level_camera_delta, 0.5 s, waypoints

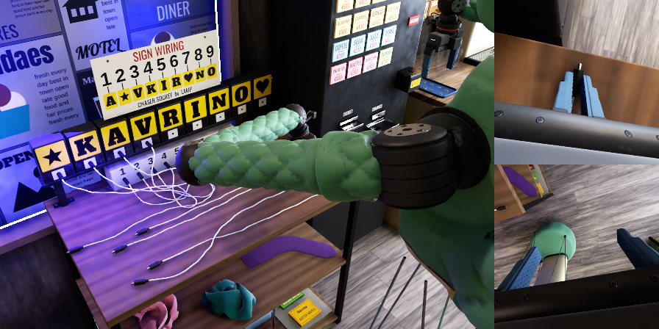R 596 563 1323, 0 100 0, 85 0 53, 110. L 213 913 1373, 35 91 24, 58 0 -82, 12. Base. Camera 928, -1 57 82, 100 2 0

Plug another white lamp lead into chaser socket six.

R500500500500500500500 L474456495500487500488 B500500500
